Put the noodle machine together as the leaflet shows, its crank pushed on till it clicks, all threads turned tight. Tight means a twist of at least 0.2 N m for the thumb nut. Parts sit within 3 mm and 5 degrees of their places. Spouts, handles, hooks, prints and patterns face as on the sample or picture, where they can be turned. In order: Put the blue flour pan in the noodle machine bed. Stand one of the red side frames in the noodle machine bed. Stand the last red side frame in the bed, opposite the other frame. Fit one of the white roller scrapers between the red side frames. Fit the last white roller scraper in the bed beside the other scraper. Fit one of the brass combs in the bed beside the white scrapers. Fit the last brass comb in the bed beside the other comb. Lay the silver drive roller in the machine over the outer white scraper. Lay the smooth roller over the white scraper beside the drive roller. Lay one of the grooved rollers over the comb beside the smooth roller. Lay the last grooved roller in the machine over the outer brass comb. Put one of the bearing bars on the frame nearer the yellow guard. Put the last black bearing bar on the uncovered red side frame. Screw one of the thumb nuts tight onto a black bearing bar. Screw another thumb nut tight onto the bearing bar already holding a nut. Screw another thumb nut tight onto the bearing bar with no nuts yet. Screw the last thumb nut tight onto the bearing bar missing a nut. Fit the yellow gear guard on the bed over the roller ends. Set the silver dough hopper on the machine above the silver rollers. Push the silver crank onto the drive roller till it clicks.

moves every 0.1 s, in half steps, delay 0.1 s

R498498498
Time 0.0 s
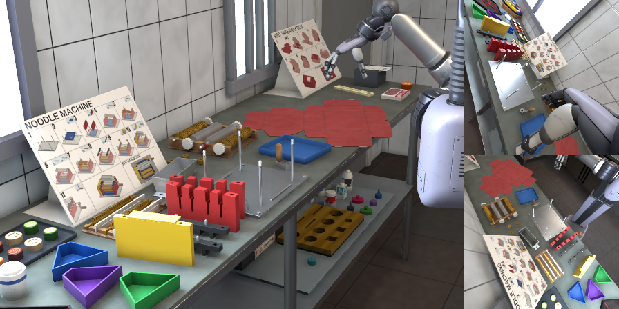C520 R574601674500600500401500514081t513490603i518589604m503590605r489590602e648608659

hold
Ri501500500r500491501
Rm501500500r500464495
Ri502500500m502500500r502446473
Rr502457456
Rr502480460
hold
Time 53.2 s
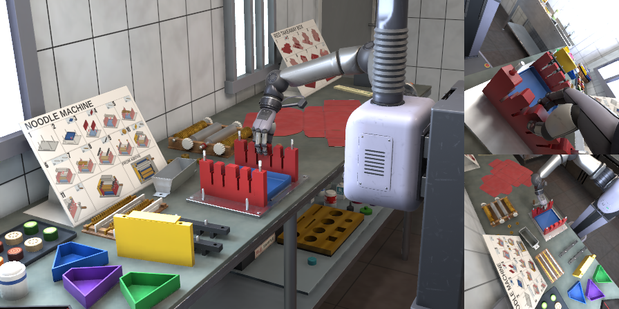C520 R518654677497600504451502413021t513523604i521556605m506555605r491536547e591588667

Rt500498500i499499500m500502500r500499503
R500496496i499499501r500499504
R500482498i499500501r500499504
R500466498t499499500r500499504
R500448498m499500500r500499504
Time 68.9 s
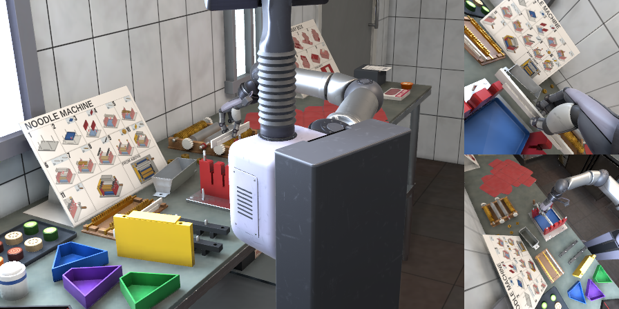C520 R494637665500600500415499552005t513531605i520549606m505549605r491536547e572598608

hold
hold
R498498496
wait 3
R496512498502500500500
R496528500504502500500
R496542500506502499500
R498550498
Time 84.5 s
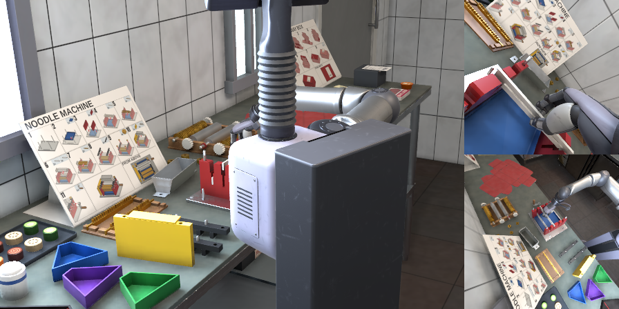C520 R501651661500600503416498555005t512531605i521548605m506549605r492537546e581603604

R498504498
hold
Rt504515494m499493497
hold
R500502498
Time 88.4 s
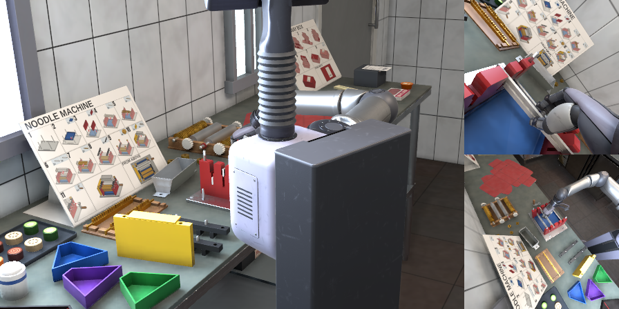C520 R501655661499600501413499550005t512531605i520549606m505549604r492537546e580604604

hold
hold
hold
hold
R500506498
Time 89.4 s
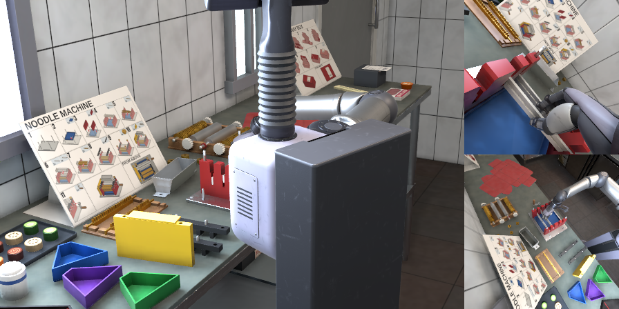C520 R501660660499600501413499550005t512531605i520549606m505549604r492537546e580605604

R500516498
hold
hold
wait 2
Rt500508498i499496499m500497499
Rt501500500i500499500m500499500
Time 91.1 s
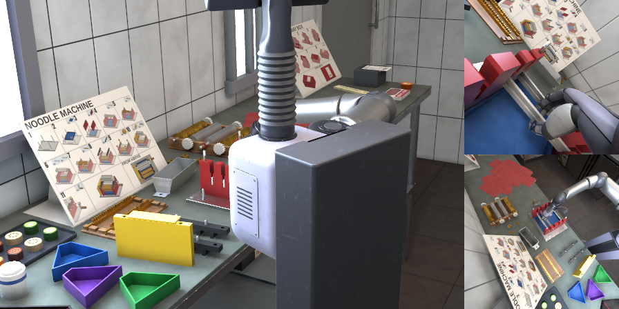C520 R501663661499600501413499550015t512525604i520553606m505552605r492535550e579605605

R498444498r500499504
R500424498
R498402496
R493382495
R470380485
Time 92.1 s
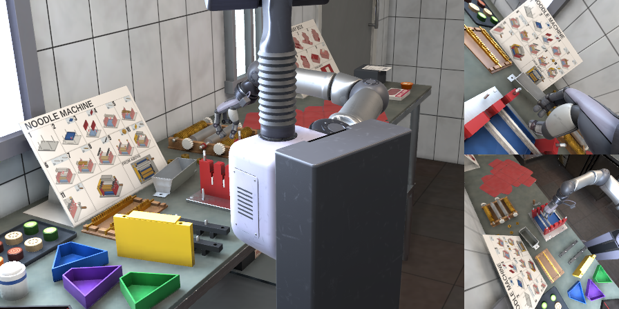C520 R488634655499600501413499549014t512526604i520552605m505553605r492534555e573598607

R363494438500498500500
R362498436e396478523
R364498436e391482518
R364500436e385486512
R364498436500500500500e382486505
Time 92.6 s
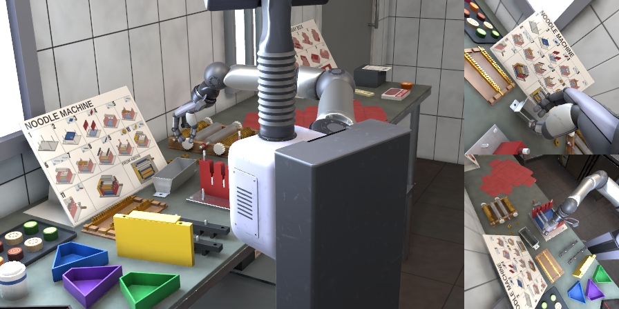C520 R461633643500600501413499548014t512526604i520552605m505553605r492534555e554593612

R364498436
R364502436500498500500
R365506438500498500500
R369524440e374508471
R379548445
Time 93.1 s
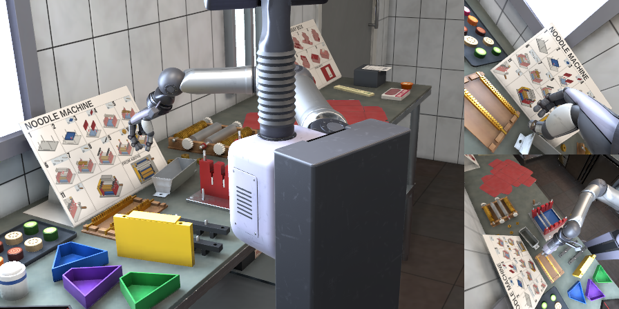C520 R432633630500600500412500548014t512526604i520552605m505553605r492534555e525590610

R400578452
R430604465
R459610478500498500500e454550487
R483596488e475552497
R493568495e490538499
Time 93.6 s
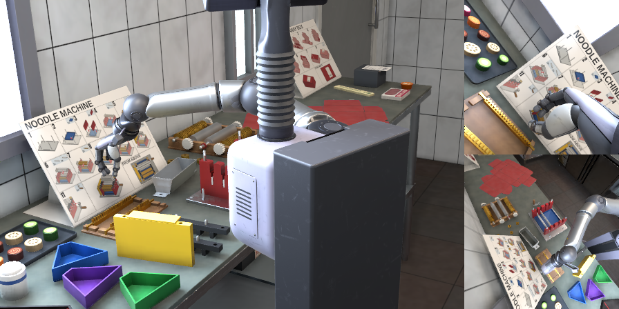C520 R416648623501600500412500548014t512526604i520552605m505553605r492534555e511596606

hold
R500516496
hold
hold
hold
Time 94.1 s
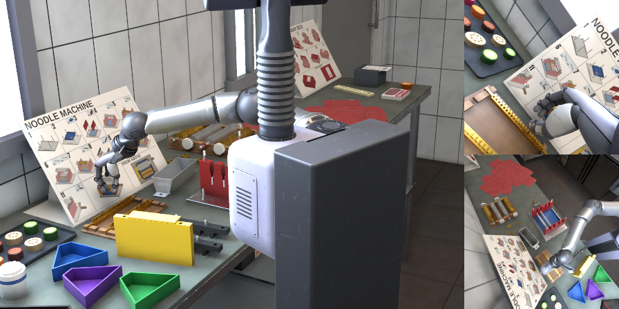C520 R415657622500600500412500547014t512526604i520552605m505553605r492534555e510601606

hold
hold
R502498498
hold
R502498500
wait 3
R502514496i500501500
R502530496t501506499i500498500m500498500
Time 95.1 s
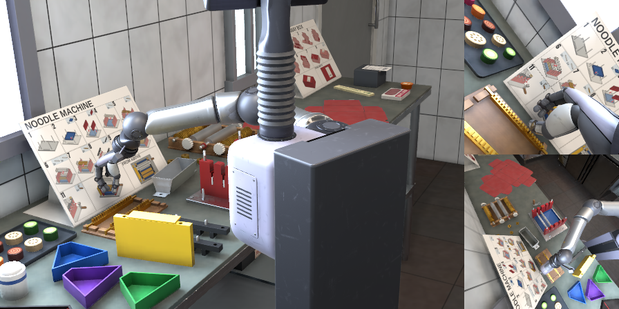C520 R415657622500600500412500547014t512526604i520552605m505553605r492534555e510601606

R502548496t500501500i500501500m500501500
R502556496500500502500t501507498i499497499m500497499r500500499
R502554496t500498500i500500501m500500501r500500501
R502548496i500500501m500500501
R502540496r500500501
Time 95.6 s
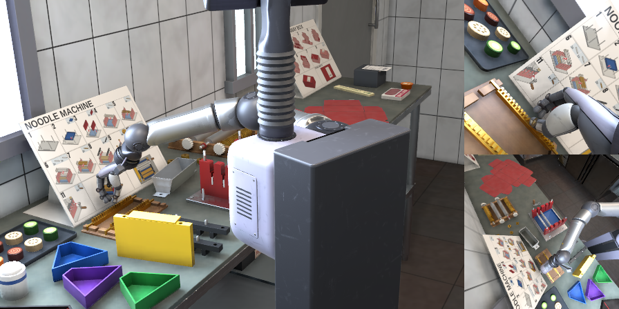C520 R415665622500600500412500547008t513531603i519551605m505551605r492534555e509604606

R500532498t500498501
R500522498
hold
hold
hold
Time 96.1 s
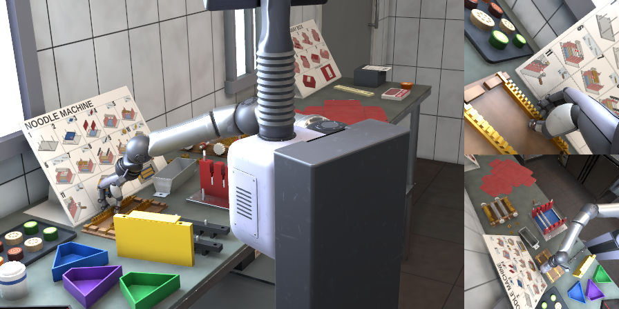C520 R415672622500600500412500547013t513527605i520552606m505552605r492534556e508607605

hold
Rt500505500i500494500m500494500
hold
Rt500505500i500493500m500494500
Rt500503499i500497499m500498499
Rt501509497i499495498m499496498r500500498
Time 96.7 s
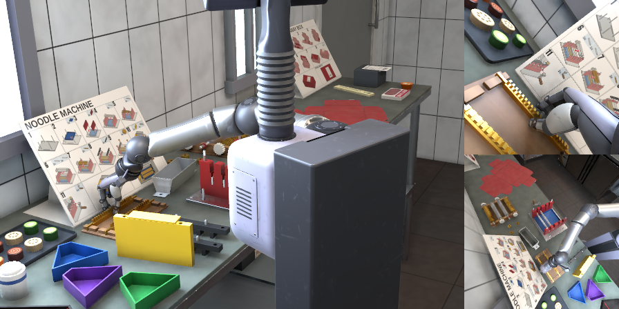C520 R415672622500600500412500547007t513529605i521548607m506548606r492534556e508607605

Rt501515494i498493496m499494496
Rt501515494i498492497m499493496r500500497
hold
Rr500500498
Rr500500498
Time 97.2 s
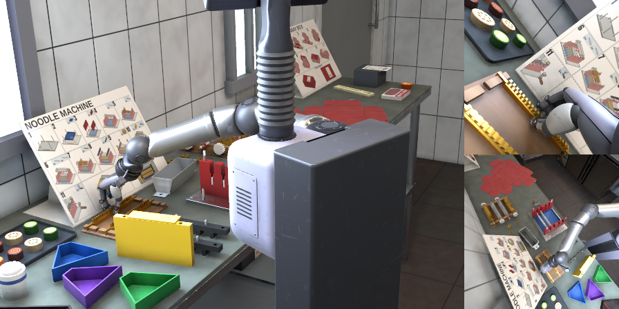C520 R415672622500600500412500547005t512530604i520548606m505548605r492534552e508607605

Rr500500498
hold
R502494498r500500498
R502478498e504494504
R500456498e504484504
R500422498i498492497r500501498e509468505
R500394498e511456505
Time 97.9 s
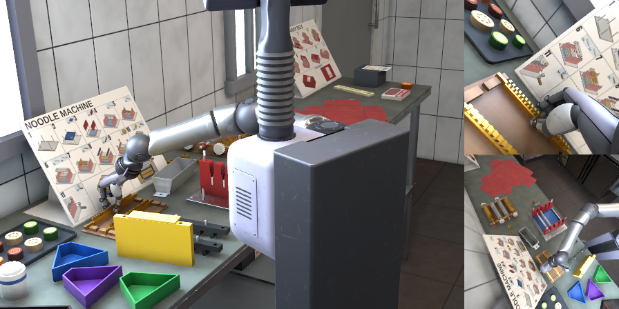C520 R415670622500600500412500547005t512530604i520548606m505548605r492534549e509606606

R500372498500502500500e514446502
R504360498
R521358504r500501499
R541364510
R575388520500502500500e575450520
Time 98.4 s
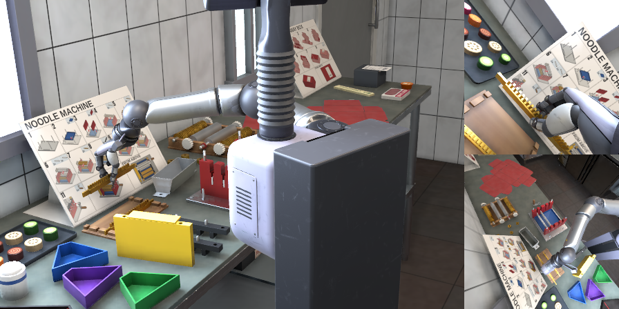C520 R417644622500600500412500548005t512530604i519548606m505548605r492535547e514593607

R602418531e600466528
R625452541e620482529
R635474544500502500500e630496526
R639490543
R639494543
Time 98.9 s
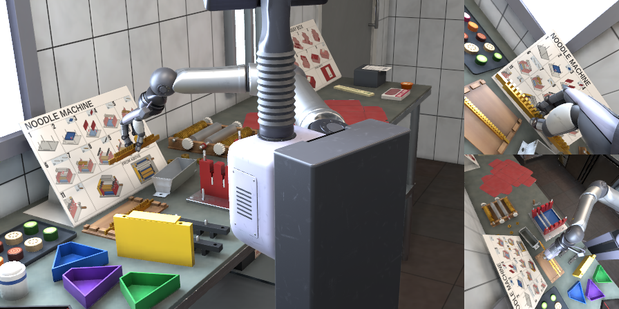C520 R435631629499600500413499549005t512530604i519548606m505548605r492536547e531589611

R639496543500502500500
R639496543
R639498543500502498500e625524483
R639498543500502498500e614532478
R639498543
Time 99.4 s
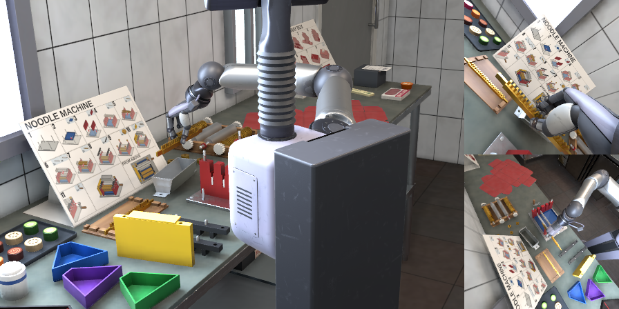C520 R463631639499600500413499550005t512530604i519548606m505548605r492536547e557591612

R639498543500502500500
R639498543500502500500
R639500543
R637508542500502498500
R629518540
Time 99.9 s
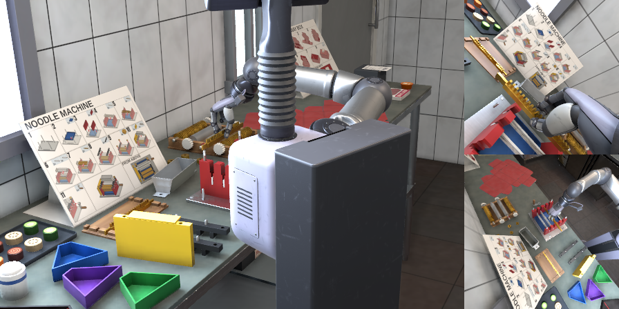C520 R494631649499600500414499551005t512530604i519548606m505548605r492536547e582599603

R600528532
R567534521500502500500
R533528509
R514516502
hold
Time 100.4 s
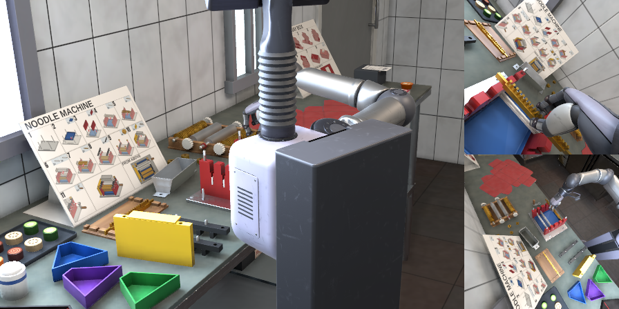C520 R510636654499600500415499552005t512530604i519548606m505548605r492536547e589603598

hold
hold
R498512498502500504500
R496528498503498510500
R496542498503498510500
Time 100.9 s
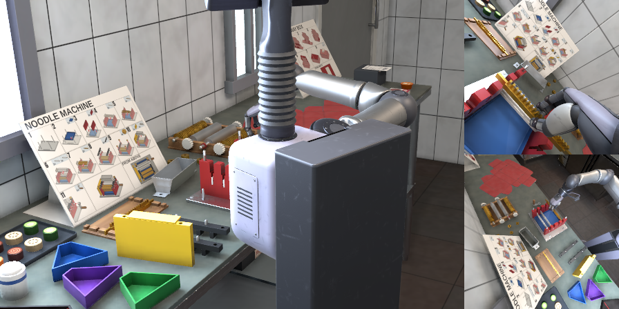C520 R511639655498600501415498552005t512530604i519548606m505548605r492536547e590604597

R498548498503498508500
R498552498
R498552498
R498550498
R500544498
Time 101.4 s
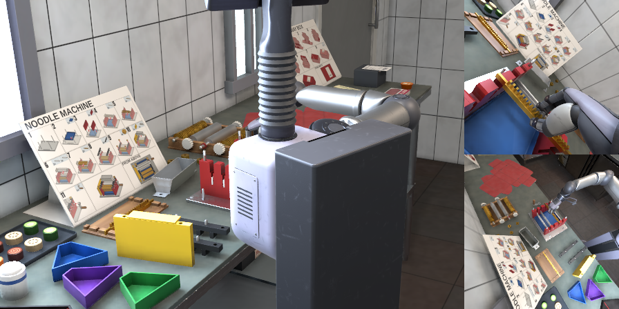C520 R510648655494600502414494551005t512530604i519548606m505548605r492536547e591605596

R500530498
R500516498
hold
hold
hold
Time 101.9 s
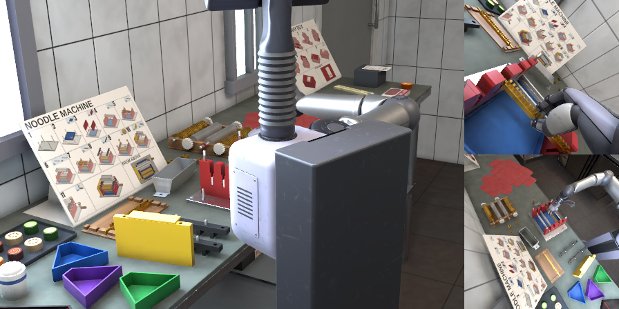C520 R510653655494600502414494551005t512530604i519548606m505548605r492536547e591606596

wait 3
R498498498
hold
hold
R498504496500500502500
R498512496
R498516496
R500518498502502502500
hold
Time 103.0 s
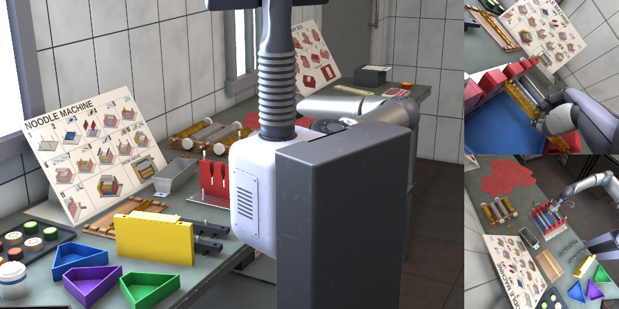C520 R510655654493600502414493551005t512530604i519548606m505548605r492536547e591606596

hold
R498500498500500500500
hold
hold
Rt501513495i499491496m500494497r500501500
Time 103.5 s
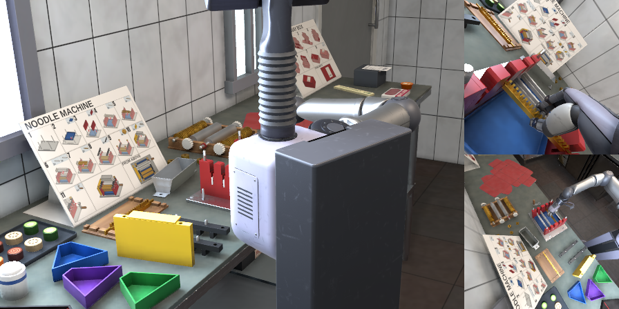C520 R510657655493600502415493552005t512530604i519548606m505548605r492536547e591606596

R498502498
R498510498
R500516498
R500520498
R500522498
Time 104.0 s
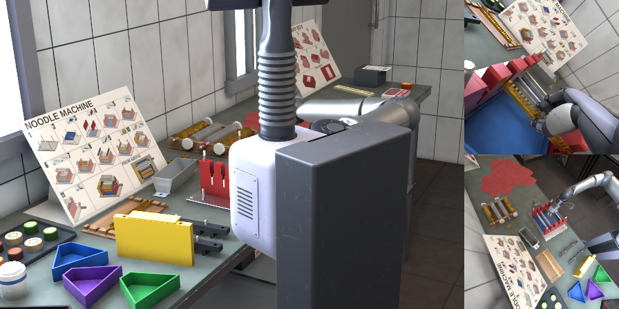C520 R510658654493600502415493552005t512530604i520547605m505548605r492537547e591607596

R498522498
R498518498
hold
hold
hold
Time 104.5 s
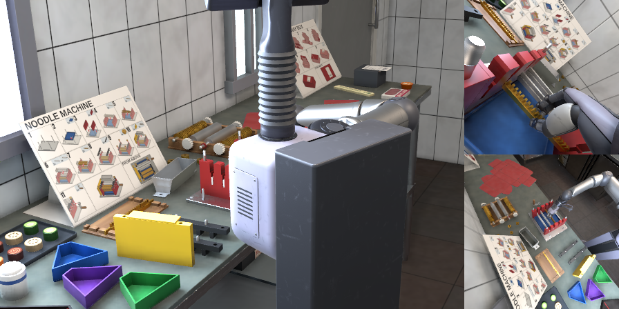C520 R510663655493600502415493552005t512530604i520547605m505548605r492537547e590607597

hold
Rt501511497i499494498m500496499
Rt500504499i499498499m500499499
Rt500499500i500501500m500501500
Rt500498500i500502500m500502500
Rt500497500i500503500m500503500
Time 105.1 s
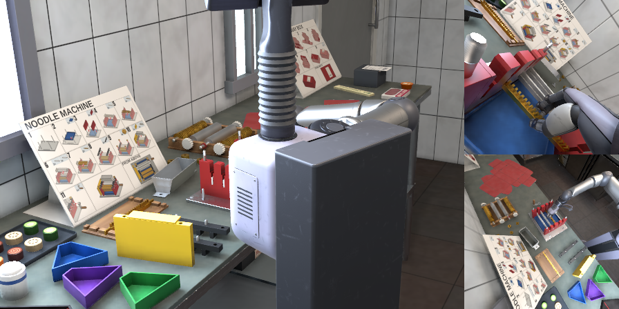C520 R510663654493600502415493552008t512528605i520548605m505549605r492537547e590607597

R500500498
Rt500499500i500503500m500502500r500499501
Rr500499504
R498496498m500501500r500499504
R498480498r500499505
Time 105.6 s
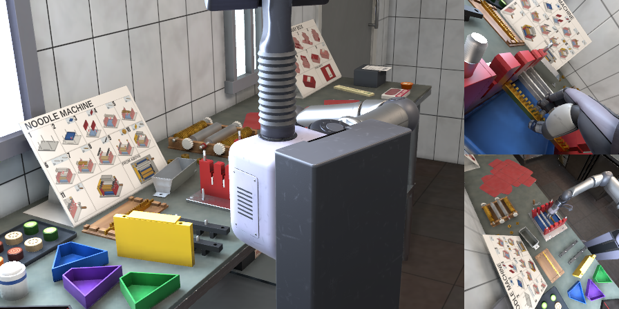C520 R510663654493600502415493552014t512526604i520552605m505552605r492536548e590607597

R498458498r500499504
R500434498r500499504
R498414498
R496394496
R485380494500498498500
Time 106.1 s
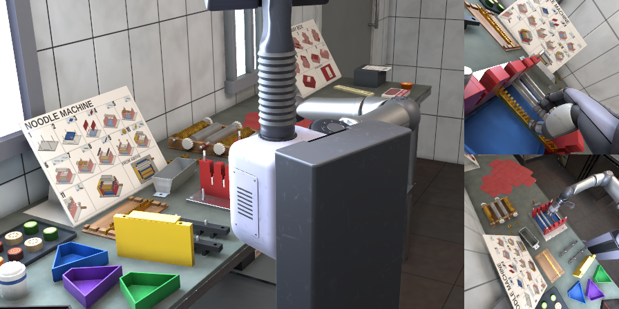C520 R510655654493600502415493552014t512526604i520552605m505552605r492534555e591606596

R457388478
R424406464
R394438449500498498500e450472540
R377464443500498496500
R371484437
